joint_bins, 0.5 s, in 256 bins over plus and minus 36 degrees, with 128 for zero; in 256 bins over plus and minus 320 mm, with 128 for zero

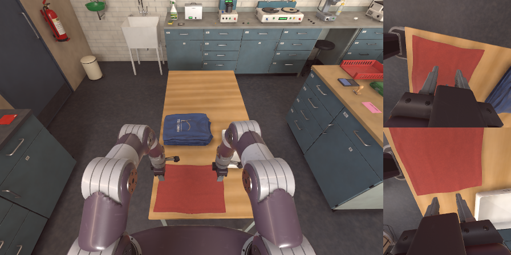R joints -5 66 23 75 1 16 -86, 474 -150 954, 0 0 -100, 100 2 0, 43. L joints -4 59 37 64 0 19 95, 476 160 956, 1 0 -100, 100 2 1, 43. Torso joints 973. Base. Head 0 48. Camera 23 0 1847, 67 0 -74, 0 -100 0

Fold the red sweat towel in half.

128 128 140 114 128 130 128 117 128 133 130 121 128 128 128 115 108 128 128 128 128 128
